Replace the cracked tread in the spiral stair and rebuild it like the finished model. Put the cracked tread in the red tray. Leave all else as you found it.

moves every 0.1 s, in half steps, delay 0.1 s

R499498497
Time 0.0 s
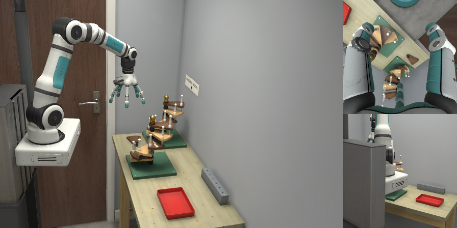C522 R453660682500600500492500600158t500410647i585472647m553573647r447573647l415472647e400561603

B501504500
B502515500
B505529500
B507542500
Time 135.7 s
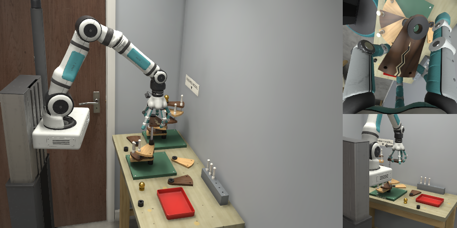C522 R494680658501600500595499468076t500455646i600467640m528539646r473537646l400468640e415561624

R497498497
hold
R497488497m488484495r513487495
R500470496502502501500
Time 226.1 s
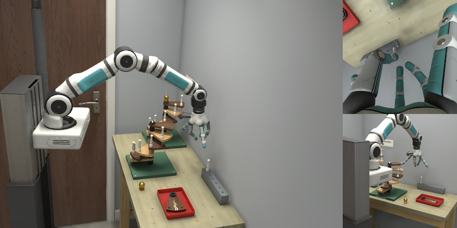C522 R555702655513599506590485541024t500481646i611464631m512517646r488516646l390464632e457596629

R558578470502518494500i502499498l497499497
R551576476502518494500
R533562484501514494500
R514544493500510496500
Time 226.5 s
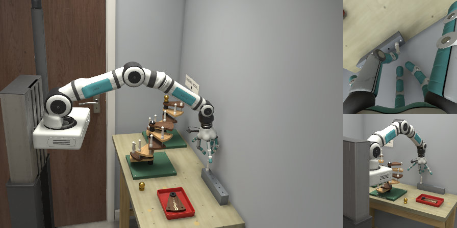C522 R566718650517598506594482530025t500480647i613463629m512517646r488516647l389464631e465612628

R501520498
hold
R499496497501500498500
hold
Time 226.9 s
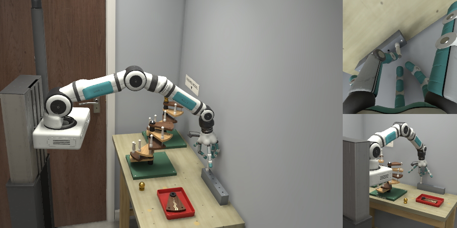C522 R567721650518598505594481528025t500480647i613463629m512517646r488516647l389464631e466614628

R499500497
R498516499
R498534499
R498542499
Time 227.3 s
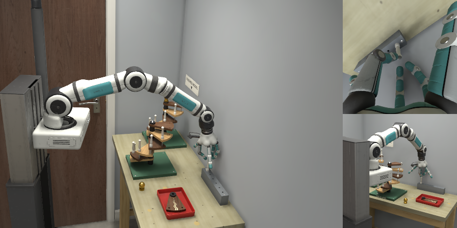C522 R567725650518598505594481528025t500480647i613463629m512517646r488516647l389464631e467616628

R498538499
R498522499
hold
hold
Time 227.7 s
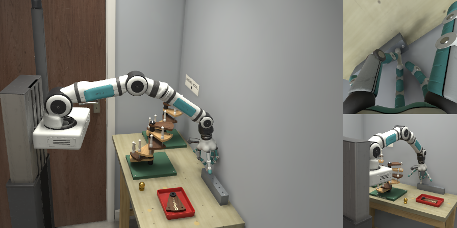C522 R567730650518598505594481528025t500480647i613463629m512517646r488516647l389464631e468620628

Rt500502500m499499500r501499500
Rt500505500m497496500r503496500
R499498497t500505500
Rt500505500m497496500r503496500
Rt500505500m497496500r503496500
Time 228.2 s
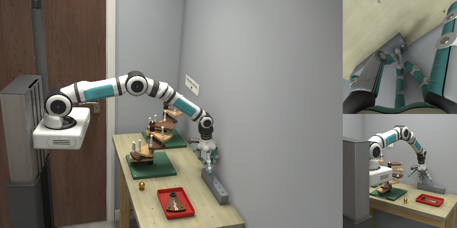C522 R567730650518598505594481528015t500485647i613463629m510513647r491513647l389464631e468620628

Rt500505500m497496500r503496500
Rt500501500m497496500r503495500
Rt500502499m499499499r501498499
Rt500513492i498501502m494491494r507491493l500501500
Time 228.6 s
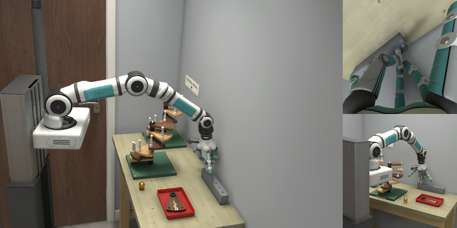C522 R567730650518598505594481528010t500487648i613463629m508511648r492510648l389464631e468620628

Rt500524484i495502504m489484487r512484486l503501502
Rt500529478i493503506m485479482r516479481l505502505
Ri494502505m485480482l505501504
Rt500527480i494502505l504501503
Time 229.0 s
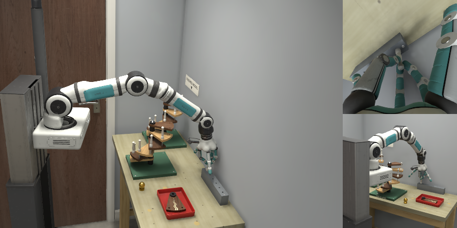C522 R567731650518598505594481528007t500490646i607465634m507510646r494510647l394466636e468620628

Rt500526480i494502505l504501503
Ri494502504l504501503
Ri494502504r514479482
Ri494502504
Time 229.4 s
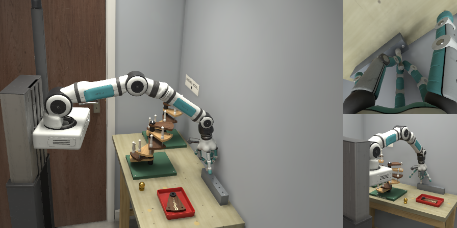C522 R567730650518598505594481528007t500490646i600468639m507510646r494510647l399467639e468620628

Ri494502504
R498496499
hold
hold
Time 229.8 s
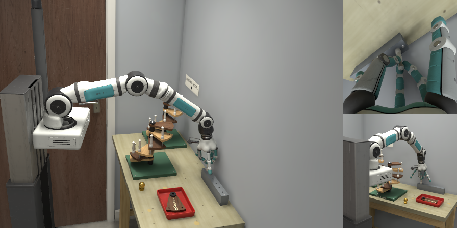C522 R567730650518598505594481528007t500490646i594470643m507510646r493510646l400467640e468620628

hold
R499484497
R499470497
R499452497
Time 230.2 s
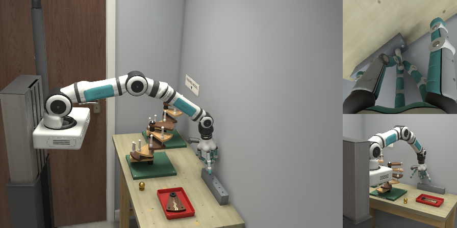C522 R567729650518598505594481528007t500490646i593470644m507510646r493510646l400467640e467618628

R496440498
R496428498500498500500
R491420501500496500500
R474414504500494500500
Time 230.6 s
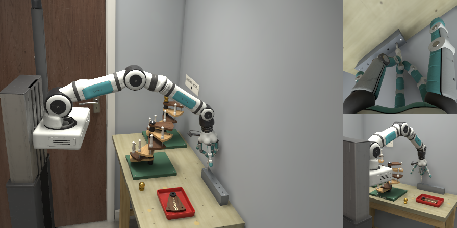C522 R567715650518598505594481529006t500490646i593470644m507510646r494510646l400467640e464609628

R454410511499492502500
R441408516499488502500
R436410518499488502500
R433410519501488503500t500526481i500500499r514478482
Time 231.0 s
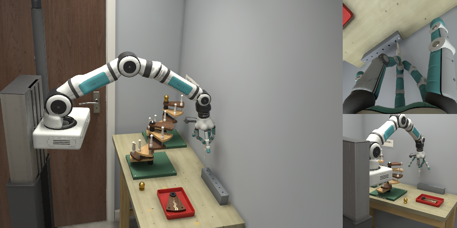C522 R557697653518598506592481535006t500490646i593470644m507510646r494509646l400467640e454591628

R433410519501488503500
R431414519499490502500i499500500r514478481
R426420521498490504500i496501502
R421426523498488504500
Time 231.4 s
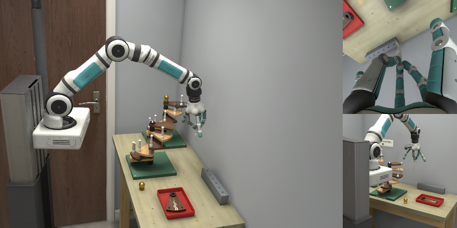C522 R543678658516598507589482542006t500490646i592470644m507509646r493509646l400467640e440576627

R418432524499488502500
R413438526499488502500
R408446526500488504500
R418456524500490504500
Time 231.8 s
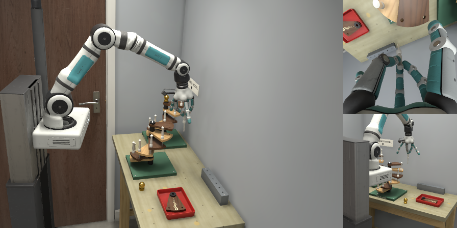C522 R525664664514599508585484550006t500489646i589471645m507509646r493509646l400467640e424565626

R433470519499492502500
R459494511499492502500
R479514504
R492514499
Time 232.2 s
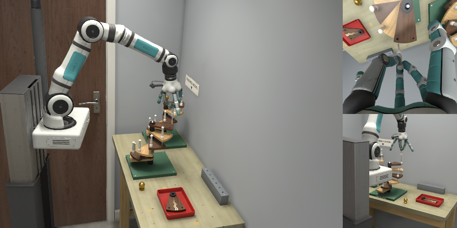C522 R512661668512599508582485556006t500489646i589471645m507509645r493509646l400467640e418562625

R496504498500498500500
hold
hold
hold
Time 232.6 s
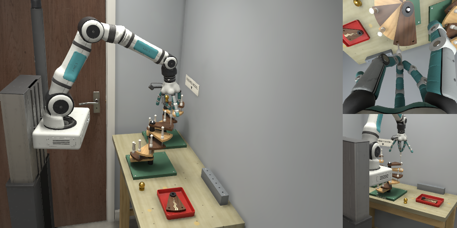C522 R512662668512599508581485556006t500489646i589471645m507509645r493509646l400467640e417562625

hold
R499500497
R501504498499500502500
R502508496497500503500
R502510496496500505500t500527480m485482484r514479482
R501508498
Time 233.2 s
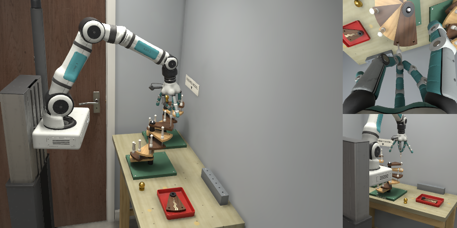C522 R513664668511599507581488557006t500489646i589471645m507509646r493509646l400467640e420563626

R499508497
R497508497
R497508497
R496510498
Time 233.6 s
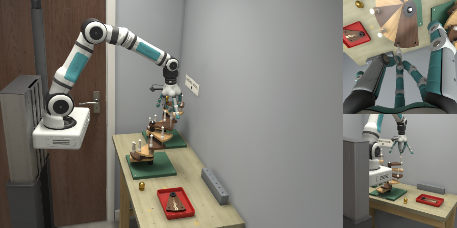C522 R513666668510599506582489557006t500490646i589471645m507509646r493509646l400467640e421564627

R498510499
R499508497
R499508497
R497508497
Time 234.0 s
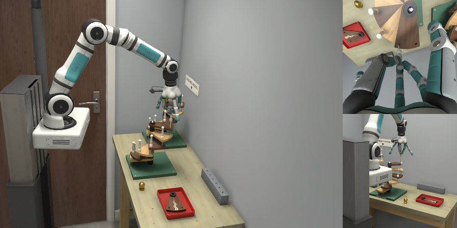C522 R513668668510599506582489557006t500490646i589471645m507509646r493509646l400467640e422564627

R497508497
R497508497
R499508497
R498510499
